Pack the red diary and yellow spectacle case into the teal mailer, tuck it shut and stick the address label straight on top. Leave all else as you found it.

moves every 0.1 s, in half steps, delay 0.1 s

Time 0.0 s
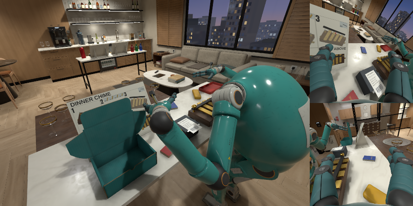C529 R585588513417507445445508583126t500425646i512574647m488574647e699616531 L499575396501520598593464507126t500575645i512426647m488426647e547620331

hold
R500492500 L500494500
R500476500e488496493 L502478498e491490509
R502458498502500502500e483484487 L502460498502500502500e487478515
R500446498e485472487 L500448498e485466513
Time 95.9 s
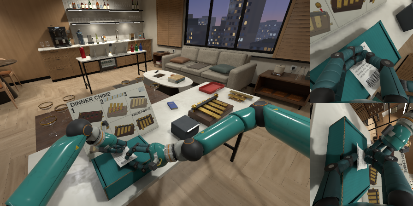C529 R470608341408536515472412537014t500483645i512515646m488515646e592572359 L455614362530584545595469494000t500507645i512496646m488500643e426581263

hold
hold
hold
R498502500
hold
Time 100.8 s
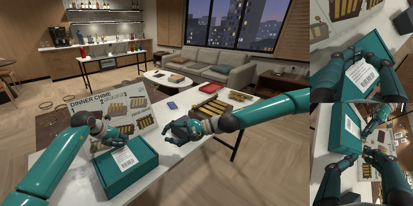C529 R506597361408536515472412537014t500484645i512515646m488515646e630552349 L457610367531584545595469494000t500507645i512496646m488496645e429577268

Lt500490495i500507497m500507497
Lt500492496i500505497m500506497
Lt500499500i500500499m500501500
R500498500t500491500i500509500m500509500 L491486487t500503501i500497501m500497501
R500494500t500483500i500517500m500517500 L472460466t500515502i500487502m500485502
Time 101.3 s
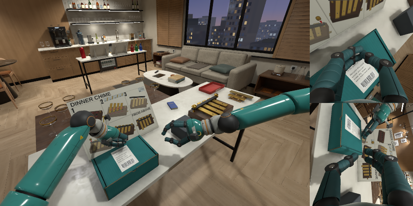C529 R506597361408536515472412537014t500484645i512515646m488515646e630552349 L456610367530584545595469494000t500504644i512496645m488497645e429577268

R500490500t500484500i500516500m500516500 L460444445t500527502i500478502m500480501
R500488498 L457450431t500528501i500476501m500474501
R500488500i500505500 L455460426t500518500i500482500m500480500
R500490500 L456466424t500507499m500488500
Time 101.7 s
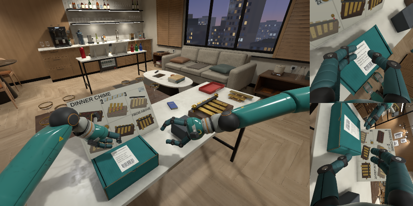C529 R506596361408536515472412537044t500468646i512530646m488530646e630550349 L450602358530584545595469494025t500524646i512481647m488482647e421574258

R500490500 L456470422
R500488500 L456472420m500499500e469494429
R500488500 L456472420
R500490500 L454472422
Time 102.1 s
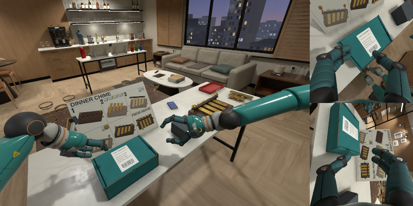C529 R506593361408536515472412537049t500466645i512533646m488533646e630548349 L439593339530584546595469494051t500535646i512467647m488466647e413572243

R500492500 L464478441t500499500
L484490473
Lm500501500
L500500502
